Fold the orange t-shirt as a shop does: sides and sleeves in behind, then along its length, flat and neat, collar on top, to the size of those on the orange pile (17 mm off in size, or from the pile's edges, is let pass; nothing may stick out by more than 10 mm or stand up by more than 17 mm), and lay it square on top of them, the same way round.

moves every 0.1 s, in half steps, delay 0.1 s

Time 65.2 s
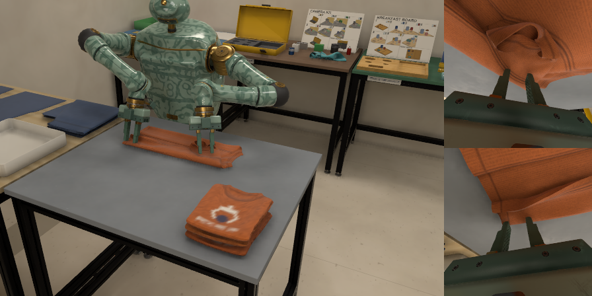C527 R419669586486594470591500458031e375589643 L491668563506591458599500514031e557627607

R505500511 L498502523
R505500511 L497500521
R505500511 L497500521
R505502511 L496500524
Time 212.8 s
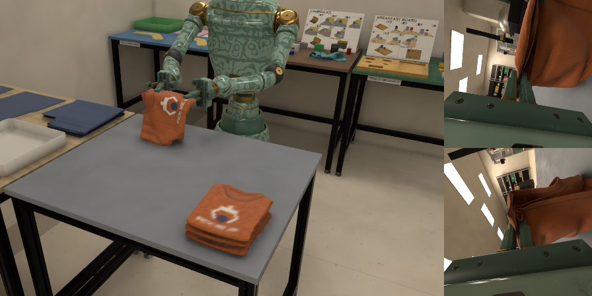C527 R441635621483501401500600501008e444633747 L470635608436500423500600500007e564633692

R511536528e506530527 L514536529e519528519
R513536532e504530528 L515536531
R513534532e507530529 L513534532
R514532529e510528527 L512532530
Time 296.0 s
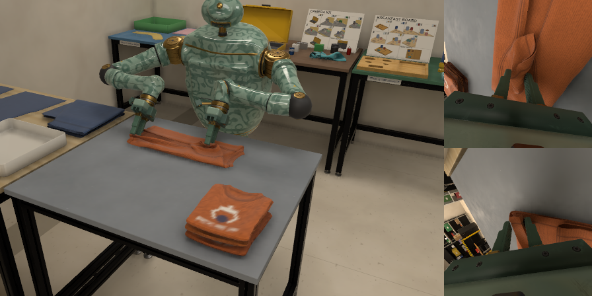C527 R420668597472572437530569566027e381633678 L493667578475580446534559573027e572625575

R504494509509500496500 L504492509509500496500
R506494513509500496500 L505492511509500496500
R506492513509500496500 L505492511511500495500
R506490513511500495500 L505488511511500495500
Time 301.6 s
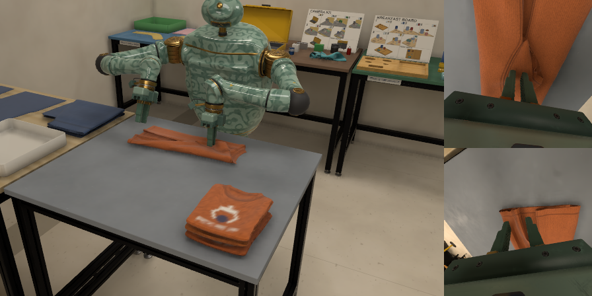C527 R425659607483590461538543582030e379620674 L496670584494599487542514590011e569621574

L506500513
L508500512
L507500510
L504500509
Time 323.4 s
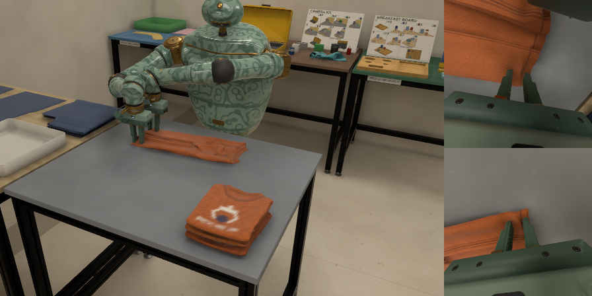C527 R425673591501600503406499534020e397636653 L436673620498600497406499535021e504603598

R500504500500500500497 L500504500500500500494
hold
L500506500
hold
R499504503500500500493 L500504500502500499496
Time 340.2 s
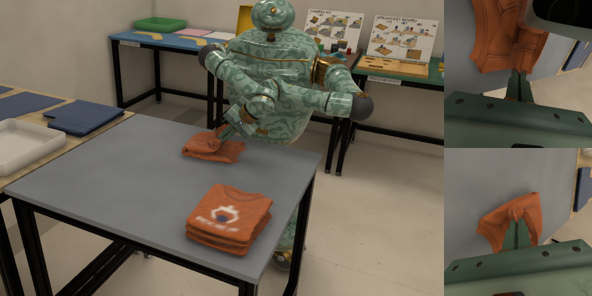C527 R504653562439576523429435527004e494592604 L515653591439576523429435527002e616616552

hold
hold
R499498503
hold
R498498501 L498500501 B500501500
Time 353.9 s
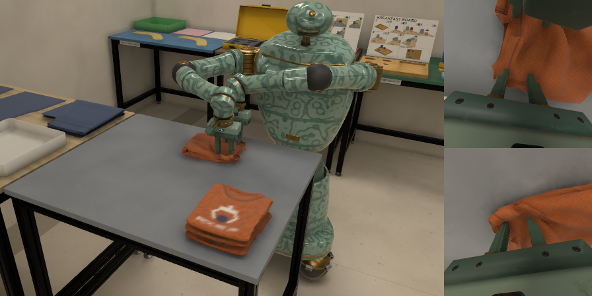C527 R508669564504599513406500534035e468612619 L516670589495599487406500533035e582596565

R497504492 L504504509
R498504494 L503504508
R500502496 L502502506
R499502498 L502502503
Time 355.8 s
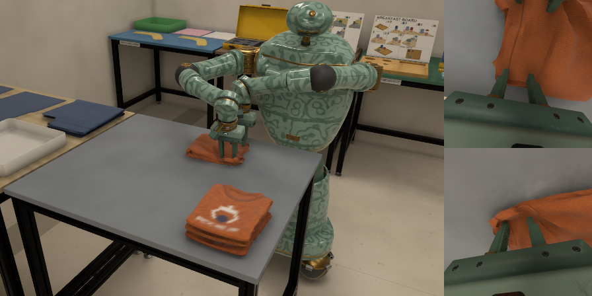C527 R512671560505599513406500534035e472613615 L522672589495599487406500534035e585596562

R521502491 L521500491
R519502493 L521500491
R517500494 L517502494
R515500493 L515502493500502500500
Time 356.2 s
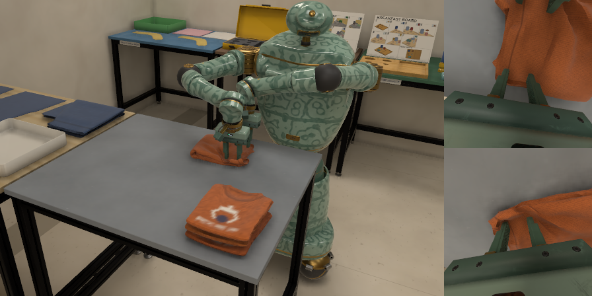C527 R515671559505599513406500534035e474613613 L526672587495599487406500534035e588595559

R511502495 L513500494
R508502497 L509500496
R504500500
hold
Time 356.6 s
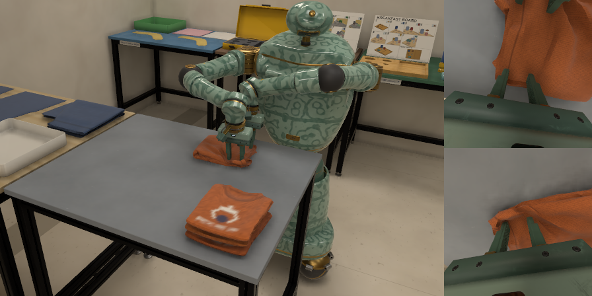C527 R517671558505599513406500534035e475613611 L528672586495599487406500535035e590594557

L501500502
hold
R504502500500502500500 L503500501
R508500497 L506502498499500498500
R509500496498502501500 L511502498
R511502495 L514500496
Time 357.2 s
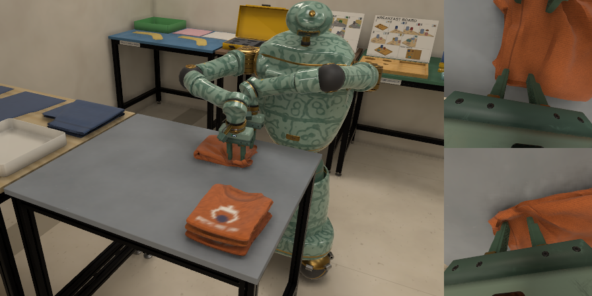C527 R518671557505599513406500535035e476613610 L529672586495599487406500535035e590594557

R513500494 L516500495
R515500493 L516502495
R515502493500500500500 L515500493
R515502493 L516500492500502500500
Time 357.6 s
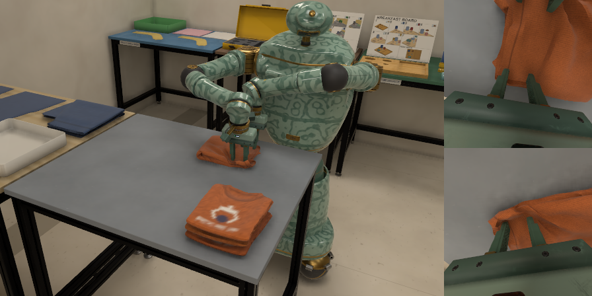C527 R521671556505599513407500536035e478613609 L532672584495599487406500535035e592593556

R517500494500502500500 L519502493
R519500493 L521502491
R519500493 L521500491500502500500
R521502491500502500500 L522500490
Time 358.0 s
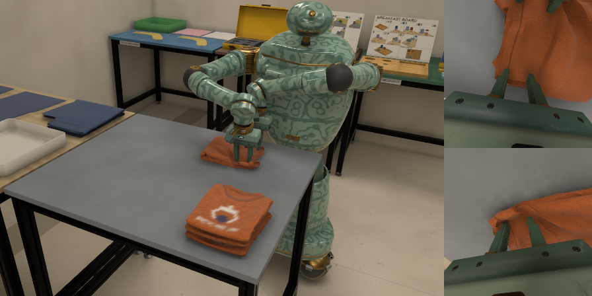C527 R525671554505599513407500537035e481613605 L536672582495599487407500536035e597592552

R522502490 L522502490
R522500490 L524502489501502497500
R522500490500502500500 L527500490
R524502489 L527500490500502500500
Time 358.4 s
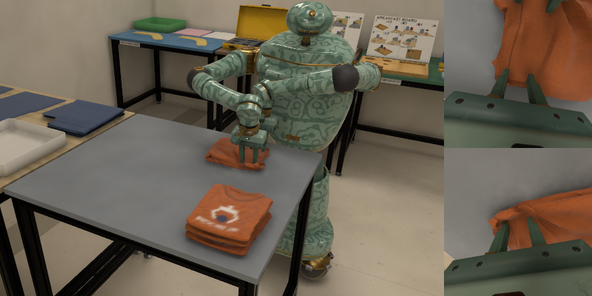C527 R529671552505599513407500538035e484613603 L540672580495599487407500537035e600592550

R524500489498502501500 L527502490
R524500489 L527502487500502500500
R524502489499502498500 L527502487
R526502488 L528502489501502497500
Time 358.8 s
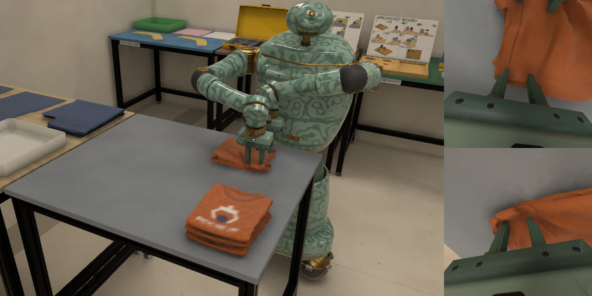C527 R534671550505599513408499539035e488613600 L546672578494599487408500539035e606591547

R526500488500502500500 L528500489
R528500489500502500500 L528500489500502500500
R528502489500502500500 L528502489
R526502488 L528502489500502500500
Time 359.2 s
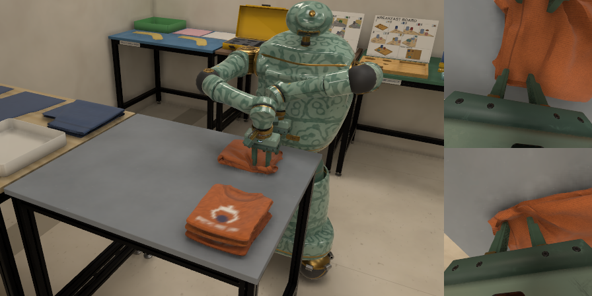C527 R540671547505599513409500540035e493613597 L552672575494599487408500540035e611591545

R526500488500502500500 L528500489
R526500488 L527502487
R526502488497502499500 L527502487499502498500
R526502488 L527500487
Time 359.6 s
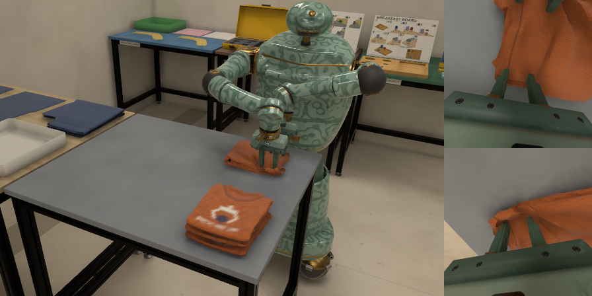C527 R546671545505599514409499542035e499613594 L558672572494599487409500541035e618590542

R527500490 L528500489
R527500490500500500500 L527502490
R524502489 L524502489
R524502489 L524502489
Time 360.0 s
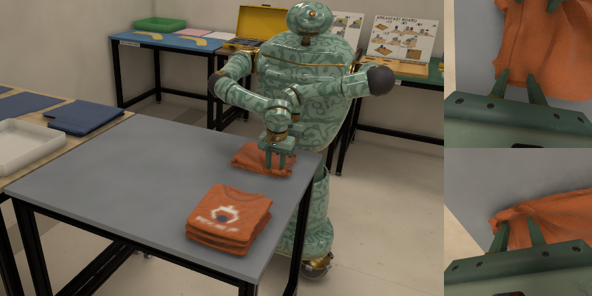C527 R552671542505599513409499542035e505613592 L564672569494599487409500542035e625590541

R524500489 L524502489
R522500490 L524500489
R522502490 L522500490
R521502491 L521502491
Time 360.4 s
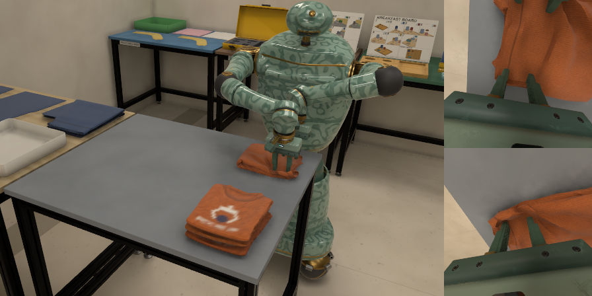C527 R556671540505599513409499542035e510613590 L569672567494599487409500542035e630590540

R519500493 L519502493
R518500491 L519502493
R516502492 L519502493
R517502494 L516500492
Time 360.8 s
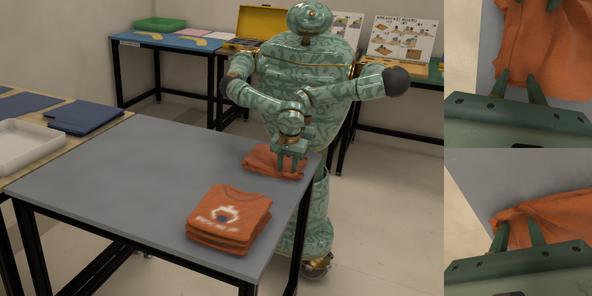C527 R561671538505599513409500542035e516614589 L573672565494599487409500542035e635590539

R516500495 L515500493
R513502494 L513502494
R513502494 L513502494
R511500495 L511500495
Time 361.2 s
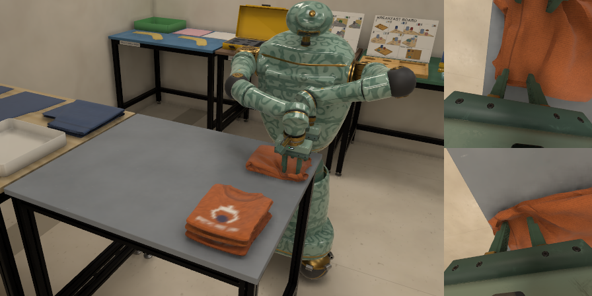C527 R564671537505599513409499542035e519614588 L576672564494599487409500542035e638590539

R508500497 L508500497
hold
L502502499
hold
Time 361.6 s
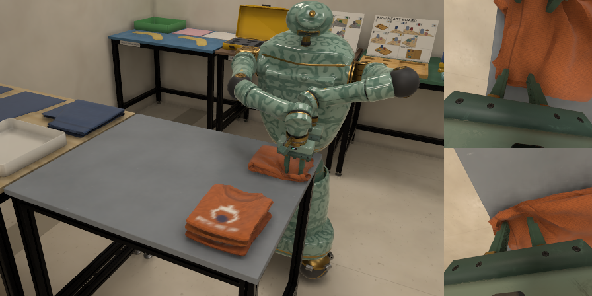C527 R565671536505599513409500542035e521614588 L577672563494599487409500542035e640590539

hold
R502502499 L502500499
R503502498 L505500497502500499500
R507500496 L508502495
R510500493 L511502495
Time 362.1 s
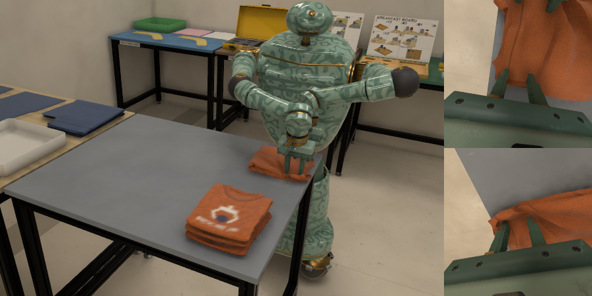C527 R565671536505599513409500542035e521614588 L578672563494599487409500542035e641590539

R515502493499500498500 L515500493
R517502494 L519500493
R519500493 L519502493
R519502493 L521502491
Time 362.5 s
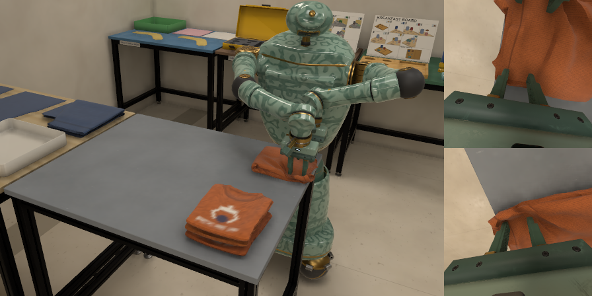C527 R568671534506599513409500542035e525614587 L581672561494599488409500542035e645591539

R518502491 L521500491
R518500491 L518500491
R518500491 L516502492
R516502492 L516502492
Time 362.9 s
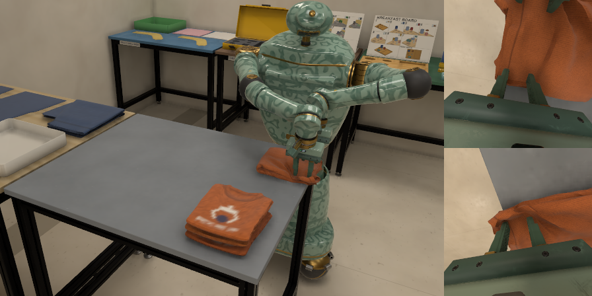C527 R573671532506599513409500542035e534614587 L585672559494599488409500542035e651591539

R513502494 L513500494
R509500496 L509500496
L506502498
hold
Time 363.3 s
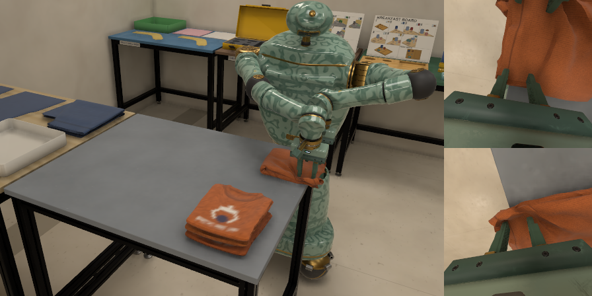C527 R575671531506599513409500542035e537614587 L588672558494599488409500542035e654592540

hold
R500496500 L500498500
R500492500 L500492500
R500486500 L500486500
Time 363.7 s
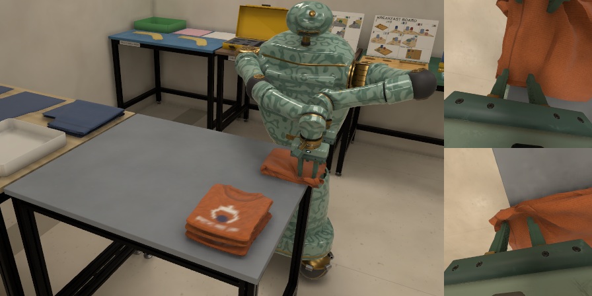C527 R575670531506599513409500542035e537614587 L588671558495599488409500542035e654592540

R500482500 L501482502
R500476500 L501476502
R501470502 L500470500
R501466502 L500466500
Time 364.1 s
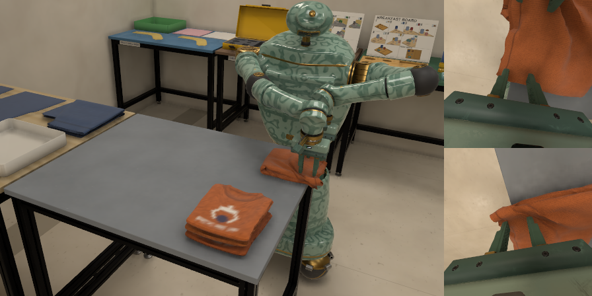C527 R575665531506599512409500542034e537611587 L588666558495599488409500542035e655588541

R501466502e502474499 L501466502
R501478502e503480501 L501478502
Re503492501
hold
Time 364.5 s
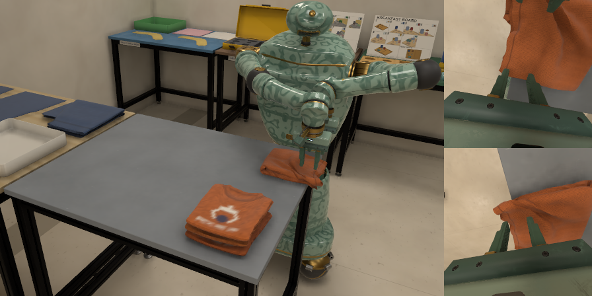C527 R576660531506599512409500542034e537608587 L588661558495599488409500542035e656585542

L500500500
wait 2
R498500501 L497498502 B500501500
R495500503 L495500503 B500502500
R495498503 L495500503 B500503500
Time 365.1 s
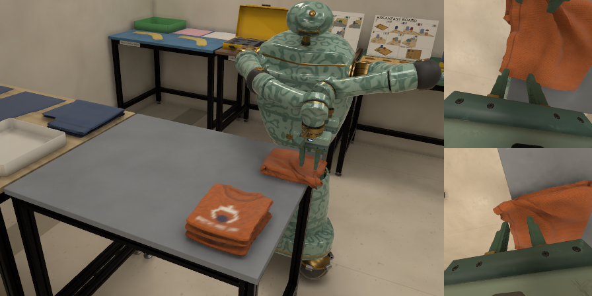C527 R576661531506599512409500542034e537607587 L588661558495599488409500542035e656584542

R492498503 L493498504 B500504500
R491498504 L492498505 B500505500
R490500507 L490500507 B500506500
R490500507 L489500505 B500506500
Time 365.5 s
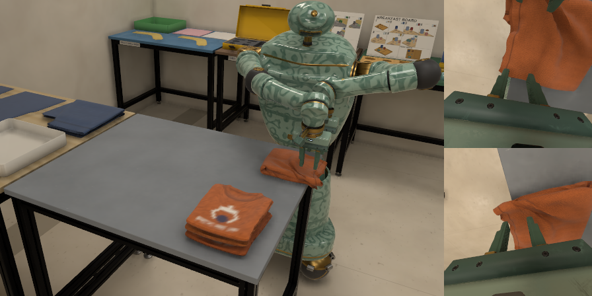C527 R575660531506599512409500542034e536607586 L588661558495599488409500542035e656584541

R487500506 L487498506 B500507500
R485498510 L485498507 B500508500
R485498510 L487500509 B500509500
R484498508 L483500511 B500510500
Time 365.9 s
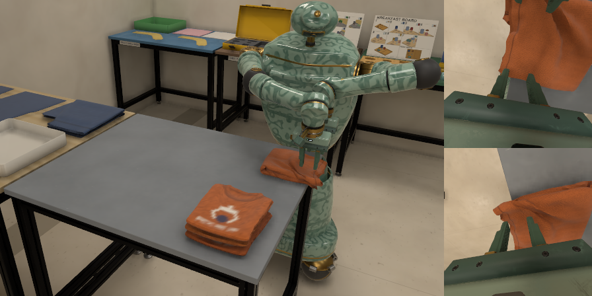C527 R575661531506599512409501542034e533607585 L588661558495599488409500542035e655583539

R482500509 L482500509 B500510500
R480500510 L480498510 B500510500
R479498511 L479498511 B500511500
R476498511 L479498511 B500512500
